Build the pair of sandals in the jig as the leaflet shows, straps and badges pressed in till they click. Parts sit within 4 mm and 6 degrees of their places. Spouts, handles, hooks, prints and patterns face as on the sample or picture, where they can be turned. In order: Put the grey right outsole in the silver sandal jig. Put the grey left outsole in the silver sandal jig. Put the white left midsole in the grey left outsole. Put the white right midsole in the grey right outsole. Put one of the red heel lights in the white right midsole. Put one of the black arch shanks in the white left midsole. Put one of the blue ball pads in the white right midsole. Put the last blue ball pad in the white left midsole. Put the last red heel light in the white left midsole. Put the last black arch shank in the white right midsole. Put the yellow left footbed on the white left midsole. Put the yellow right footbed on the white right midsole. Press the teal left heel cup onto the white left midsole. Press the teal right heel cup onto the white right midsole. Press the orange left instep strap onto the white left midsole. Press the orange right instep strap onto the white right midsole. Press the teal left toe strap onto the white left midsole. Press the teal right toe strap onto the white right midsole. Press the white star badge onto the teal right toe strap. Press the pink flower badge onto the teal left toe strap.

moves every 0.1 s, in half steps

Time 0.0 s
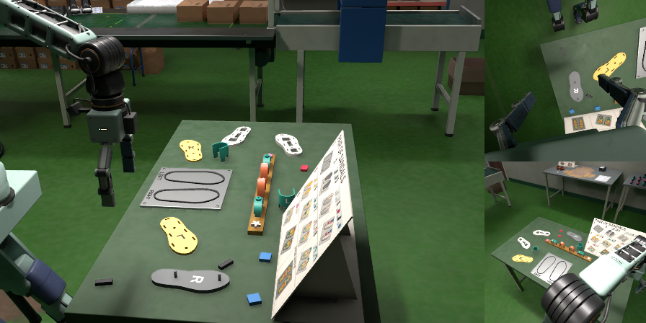C526 R431636500499600500509500600138e354543536

hold
R508520501
R523554503500504500460
R545574506500506500460
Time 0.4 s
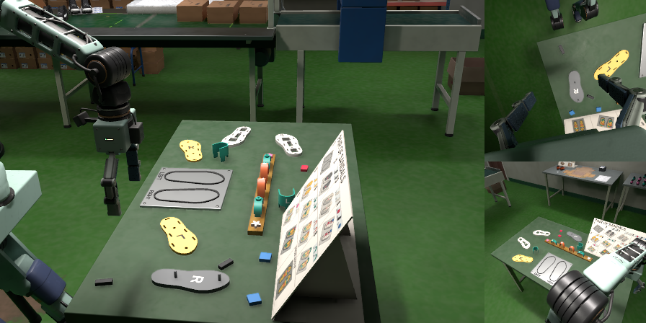C526 R435643500499600500511500599134e358544535

R568572509500508500460
R580566512500510498460
R584566513500512498468
R580568512500512498500
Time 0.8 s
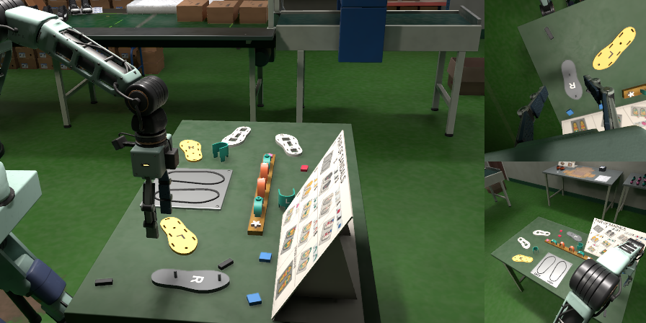C526 R452659503499600501519500598084e374552530

R572572511498510498500
R549572508
R527574505499502496500
R510574499
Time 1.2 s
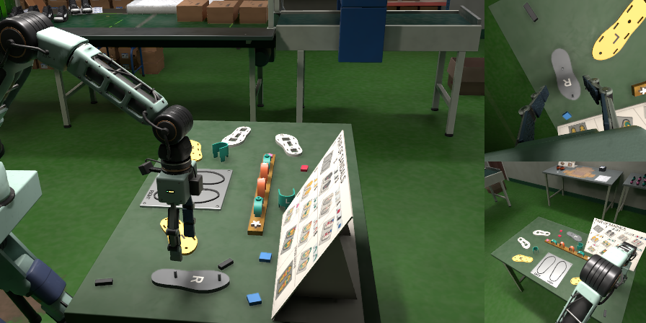C526 R461675504500600500522500597084e387561528

R502572500500502498500
R500558500
R500538500
R500520500
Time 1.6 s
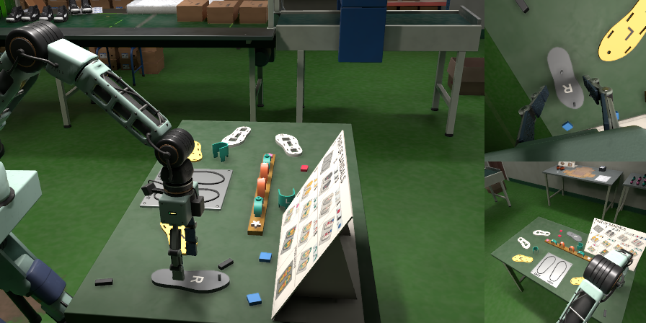C526 R461687504500600500523500597084e392566527

hold
R500500500
hold
hold
R500512500
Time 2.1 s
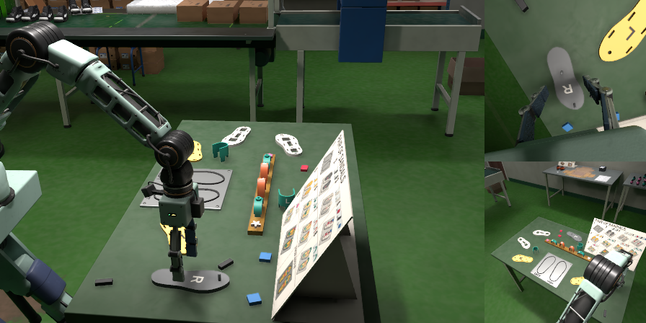C526 R461687504500600500523500597084e392566526

R500526500
R500534500500498502500
R498532500
R500522500
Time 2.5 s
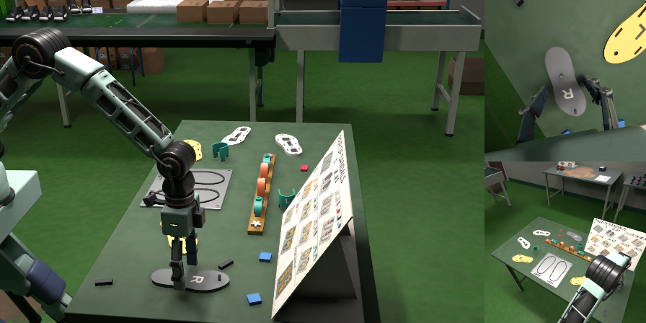C526 R461694504499600500522500598084e395569526

R500514500
hold
hold
R500500500500500500472
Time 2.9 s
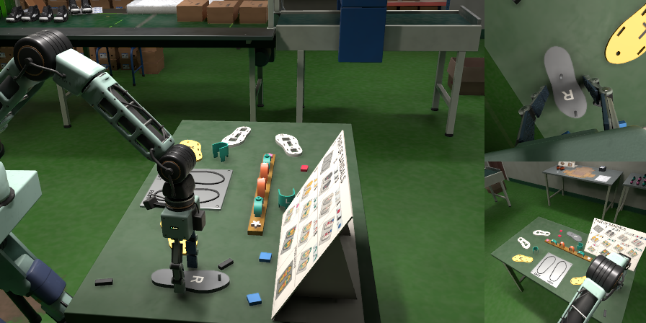C526 R461695504499600500522500598084e396570525

hold
hold
hold
hold
